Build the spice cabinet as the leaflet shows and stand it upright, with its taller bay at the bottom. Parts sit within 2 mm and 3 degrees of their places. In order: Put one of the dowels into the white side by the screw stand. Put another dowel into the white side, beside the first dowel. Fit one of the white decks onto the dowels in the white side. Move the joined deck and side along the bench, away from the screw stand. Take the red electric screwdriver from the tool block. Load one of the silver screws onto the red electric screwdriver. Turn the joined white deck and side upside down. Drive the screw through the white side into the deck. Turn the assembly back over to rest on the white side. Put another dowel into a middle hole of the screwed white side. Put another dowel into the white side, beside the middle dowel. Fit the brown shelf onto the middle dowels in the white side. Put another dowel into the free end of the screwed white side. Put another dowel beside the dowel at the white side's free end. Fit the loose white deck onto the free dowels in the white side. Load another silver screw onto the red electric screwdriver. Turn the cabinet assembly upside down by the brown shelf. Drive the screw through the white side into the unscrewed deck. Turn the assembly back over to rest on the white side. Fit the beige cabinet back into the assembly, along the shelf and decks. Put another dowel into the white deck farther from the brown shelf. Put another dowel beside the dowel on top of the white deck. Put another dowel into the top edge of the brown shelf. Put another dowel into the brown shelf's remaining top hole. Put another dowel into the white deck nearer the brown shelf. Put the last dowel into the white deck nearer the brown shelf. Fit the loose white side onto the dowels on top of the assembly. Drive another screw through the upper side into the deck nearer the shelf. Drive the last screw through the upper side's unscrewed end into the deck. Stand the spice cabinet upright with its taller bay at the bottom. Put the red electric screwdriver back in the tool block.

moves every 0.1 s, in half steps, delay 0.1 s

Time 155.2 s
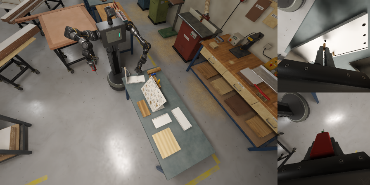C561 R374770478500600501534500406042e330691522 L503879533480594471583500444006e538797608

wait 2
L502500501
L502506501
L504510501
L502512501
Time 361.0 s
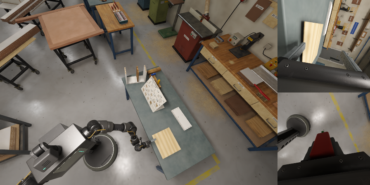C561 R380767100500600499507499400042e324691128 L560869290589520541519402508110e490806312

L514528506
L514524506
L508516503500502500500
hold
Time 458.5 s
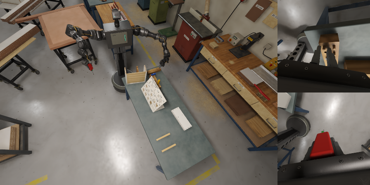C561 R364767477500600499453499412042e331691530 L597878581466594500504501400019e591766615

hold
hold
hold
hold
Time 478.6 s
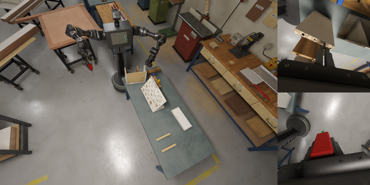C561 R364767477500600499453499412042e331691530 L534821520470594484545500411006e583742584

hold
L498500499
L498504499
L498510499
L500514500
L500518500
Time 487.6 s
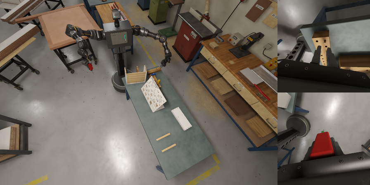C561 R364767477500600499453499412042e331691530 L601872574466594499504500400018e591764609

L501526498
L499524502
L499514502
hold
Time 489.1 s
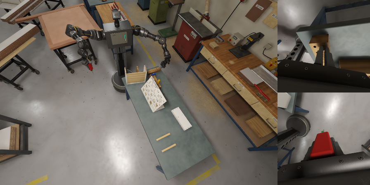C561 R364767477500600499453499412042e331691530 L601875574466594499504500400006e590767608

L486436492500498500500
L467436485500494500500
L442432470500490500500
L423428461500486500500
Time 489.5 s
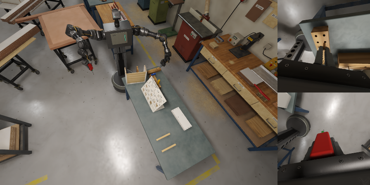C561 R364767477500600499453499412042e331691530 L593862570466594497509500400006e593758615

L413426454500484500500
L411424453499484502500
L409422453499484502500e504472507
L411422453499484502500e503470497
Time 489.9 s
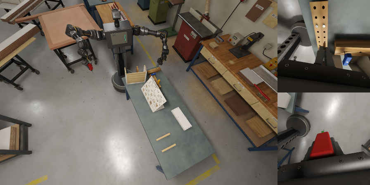C561 R364767477500600499453499412042e331691530 L577849562467594494519500402006e594753620

L409424453499484502500
L411424453502484501500
L409424453500484500500
L409422453499484502500
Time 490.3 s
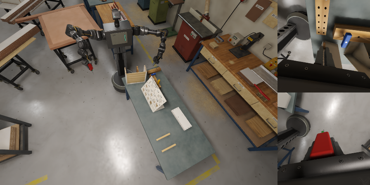C561 R364767477500600499453499412042e331691530 L560834552468594490529500404006e593748616

L409422453499484502500
L411422452499484502500
L413426454502486501500
L417430455500486500500e481462433
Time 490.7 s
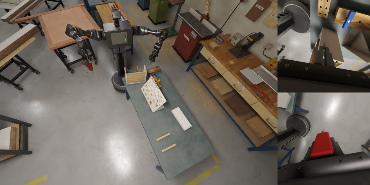C561 R364767477500600499453499412042e331691530 L540817542469594487540500408006e591743606

L429452464500488500500
L445478473499490502500
L469510485
L491528495
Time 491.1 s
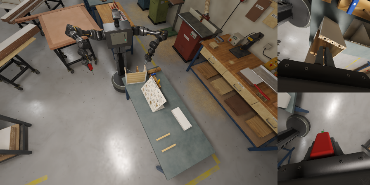C561 R363768477500600499453499412042e331691530 L530813537470594485545500411006e588740596

L502526501
hold
L501502502
hold
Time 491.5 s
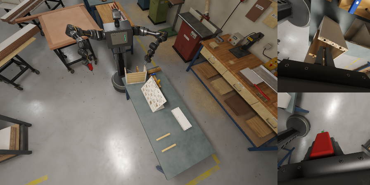C561 R364767477500600499453499412042e331691530 L531816537469594484545500411006e588741596

hold
hold
L501506502
L501510502
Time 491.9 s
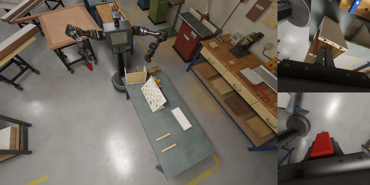C561 R364767477500600499453499412042e331691530 L531817537469594485545500411006e588742596

L499512502
L500510500
L500512500
L500512500
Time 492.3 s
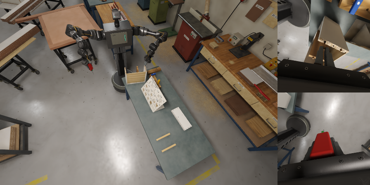C561 R364767477500600499453499412042e331691530 L531819537470594485545500411006e588743596

L500512500
L502500501
hold
L500500500
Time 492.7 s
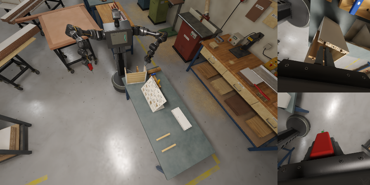C561 R364767477500600499453499412042e331691530 L531819537470594484545500411006e588743596

hold
hold
hold
L499490502
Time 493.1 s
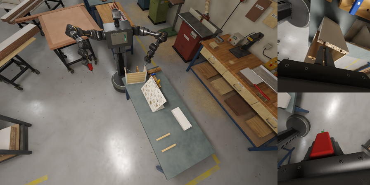C561 R364767477500600499453499412042e331691530 L531819537470594485545500411006e588743596

L499486502
L502488501
hold
hold
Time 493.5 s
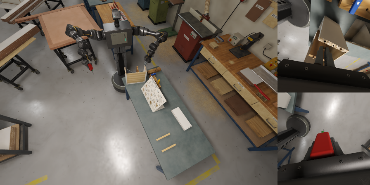C561 R364767477500600499453499412042e331691530 L531818537469594485545500411006e588742596

L499500502
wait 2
L504502501
L504506501
L503508503
L501510502
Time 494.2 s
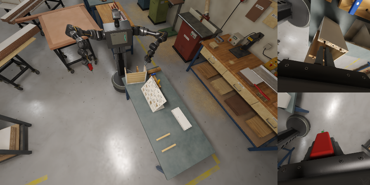C561 R364767477500600499453499412042e331691530 L531818537469594485545500411006e589743596

L500510500
L500512500
L500510500
L501508502
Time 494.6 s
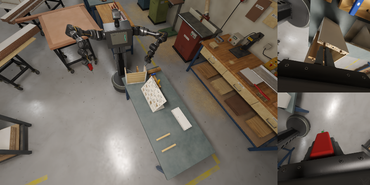C561 R364767477500600499453499412042e331691530 L531820537469594484545500411006e589744596

hold
hold
hold
hold
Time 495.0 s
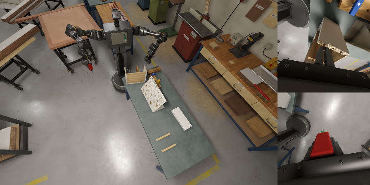C561 R364767477500600499453499412042e331691530 L531821537469594484545500411006e589744596

L500502500
L500506500
L500512500
L500516500
L500518500
L500518500
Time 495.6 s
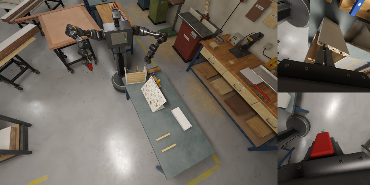C561 R364767477500600499453499412042e331691530 L531823537469594484545500411006e589745596

L499520502
L499522502
L499522502
L500524500
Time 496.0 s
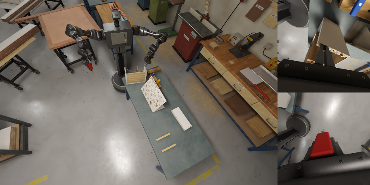C561 R364767477500600499453499412042e331691530 L531824537469594484545499411006e589746596

L500524500
L501500498500500500500
L502500501
hold
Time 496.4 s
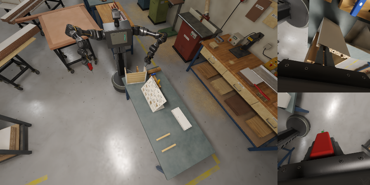C561 R363768477500600499453499412042e331691530 L531824537469594484545500411006e589747596

hold
hold
hold
L499502502502498499500
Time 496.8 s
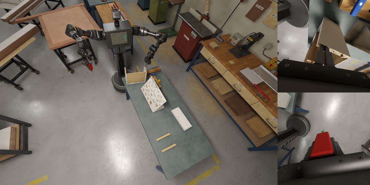C561 R364767477500600499453499412042e331691530 L531824537469594484545500411006e589747596

L499502502502500499510
L499502502500500500508
L499502502500500500500
hold
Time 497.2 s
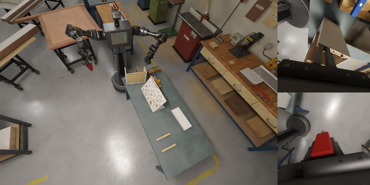C561 R364767477500600499453499412042e331691530 L531825537470594484546500411014e589747596

L500498500
L500484500
L500470500
L504474501
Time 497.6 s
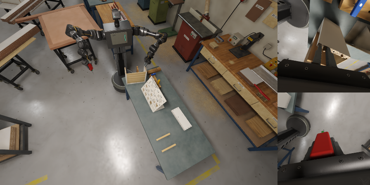C561 R364767477500600499453499412042e331691530 L531822537470594485546500411014e589745596

L505488503
hold
hold
hold
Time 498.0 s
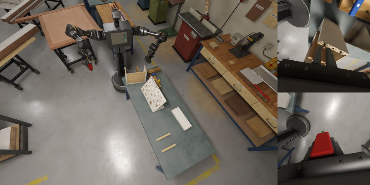C561 R364767477500600499453499412042e331691530 L532820538470594484546500411014e589745597

L500500500500500500486
hold
hold
hold
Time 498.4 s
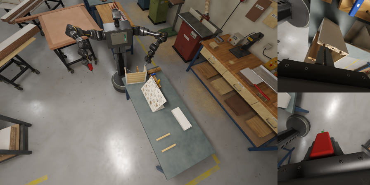C561 R364767477500600499453499412042e331691530 L532820538470594485546500411000e589745597

hold
hold
L500502500
L499506502
L499510502
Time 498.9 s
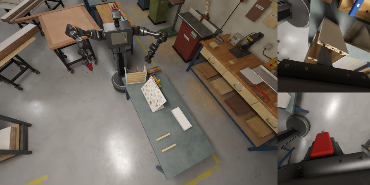C561 R364767477500600499453499412042e331691530 L532821538470594485546500411000e589745596

L499512502
L502514501
L502520501
L502524501
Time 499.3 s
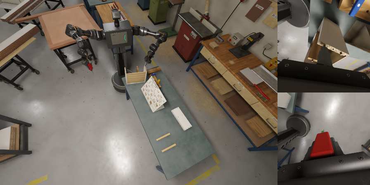C561 R364767477500600499453499412042e331691530 L532822538470594484546500411000e589745597

L500526500
L500528500
L500530500
L498532499
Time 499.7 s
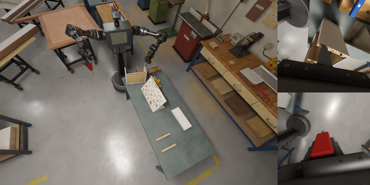C561 R364767478500600499453499412042e331691530 L532823538470594483546499411000e589746597

L498536499
L498540499
L501504496502500501500
hold
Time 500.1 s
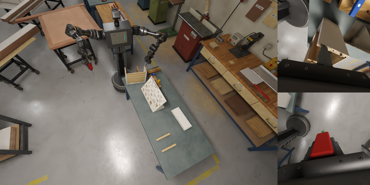C561 R363767478500600499453499412042e331691530 L532823538470594483546499411000e589747597

L501504496
hold
hold
hold
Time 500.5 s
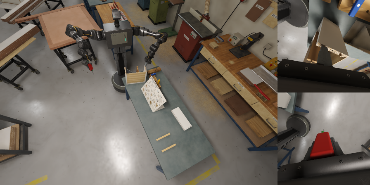C561 R364767477500600499453499412042e331691530 L532823537470594483546499411000e589747597

hold
hold
L497474503502500499500
L496446501502502499510
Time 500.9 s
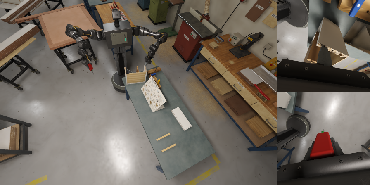C561 R364767477500600499453499412042e331691530 L532822538470594484546500411000e589746597

L487418486501506496500
L474416472502512492538e474438450
L450432445506520485500e446418401
L433456424508528477540e411402367
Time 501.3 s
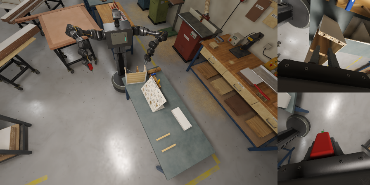C561 R364767477500600499453499412042e331691530 L526806530475596489537499407045e584734587

L422470411510534472527e385404356
L423472409508534471536e366412367
L427472416507532473500e358420388
L435474425506530477520e358430410
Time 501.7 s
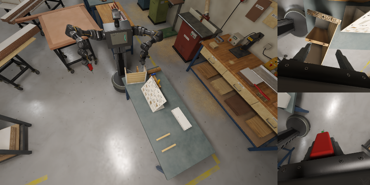C561 R364768476500600499453499412042e331691530 L512801514490600498517500402088e559717561

L451480443505524483500
L463486459502518486500
L483492479
hold
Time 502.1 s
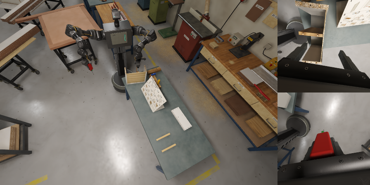C561 R364767477500600499453499412042e331691530 L504798505501600501504501400099e541710551

hold
hold
hold
hold
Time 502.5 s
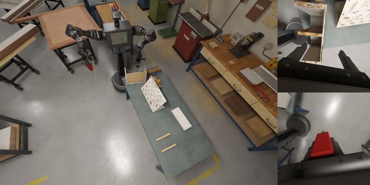C561 R364767477500600499453499412042e331691530 L505798506500600501505501400099e541710551

B500500501
B500500505
B500500512
B500500522
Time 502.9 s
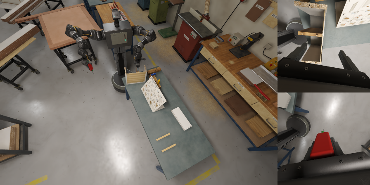C561 R366768475500600499455499411042e332691529 L507798507501600501507501400099e542710553

R506496502 B500500532
B500500541
L506502502 B500500549
R504498501 B500500556
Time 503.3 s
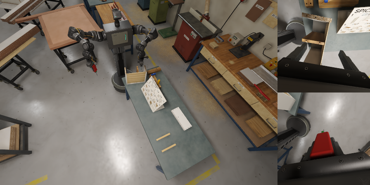C561 R383767470500600499465499406042e344691518 L519798515500600501517501401099e550710565

L503500503 B500500563
R504496502 B500500570
R504496502 B500500575
B500500579
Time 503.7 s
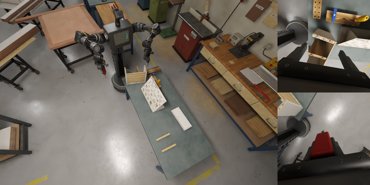C561 R420768463500600499486499401042e367691503 L542798537500600501538501408099e560710590

B500500582
B500500586
B500500586
R500496503 B500500586
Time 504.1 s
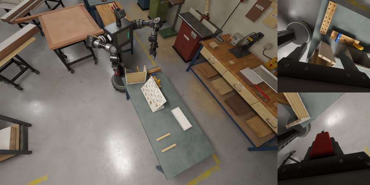C561 R455768464500600499507499400042e399691491 L559798563500600501557501418099e565710621

B500500586
B500500584
B500500582
B500500578
